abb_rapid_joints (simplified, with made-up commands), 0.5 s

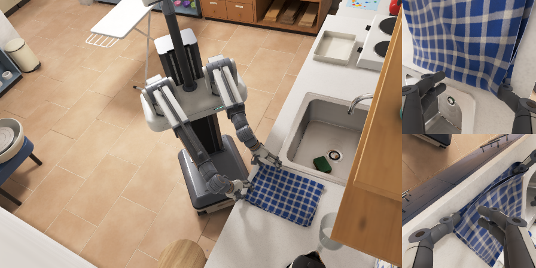R joints -10 85 207 34 -83 -100, 652 74 939, -6 55 -83, -27 80 54, 29, tips 0 -24 145, 12 23 147, -12 23 147. L joints -3 85 12 -24 -66 54, 568 233 952, 36 36 -86, -61 -61 -51, 79, tips 0 48 145, 12 -48 147, -12 -48 147. Torso joints 689. Camera 1329 -107 2336, -62 4 -78, 28 94 -17
T_ROB_R: MoveAbsJ [-10.1,85.0,207.4,33.5,-83.5,-100.2], v10, fine, tool0;
T_ROB_R: g_MoveTo 29.2;
T_ROB_R: Set_thumb [0.0,-23.6,145.3];
T_ROB_R: Set_index [11.5,22.8,146.7];
T_ROB_R: Set_middle [-11.5,22.7,146.7];
T_ROB_L: MoveAbsJ [-3.3,85.3,11.7,-24.5,-66.0,54.5], v10, fine, tool0;
T_ROB_L: g_MoveTo 79.4;
T_ROB_L: Set_thumb [0.0,48.5,145.5];
T_ROB_L: Set_index [11.5,-48.3,146.6];
T_ROB_L: Set_middle [-11.5,-47.7,146.8];
Set_torso [688.7];

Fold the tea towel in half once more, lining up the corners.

T_ROB_R: MoveAbsJ [-10.1,84.8,207.9,33.6,-83.4,-100.2], v10, fine, tool0;
T_ROB_R: g_MoveTo 35.4;
T_ROB_R: Set_thumb [0.0,-29.7,146.4];
T_ROB_R: Set_index [11.5,22.9,146.7];
T_ROB_R: Set_middle [-11.5,22.3,146.7];
T_ROB_L: MoveAbsJ [-3.4,85.6,8.6,-24.6,-66.4,54.4], v30, fine, tool0;
T_ROB_L: g_MoveTo 81.3;
T_ROB_L: Set_thumb [0.0,50.6,145.5];
T_ROB_L: Set_index [11.5,-47.7,147.0];
T_ROB_L: Set_middle [-11.5,-48.4,146.7];
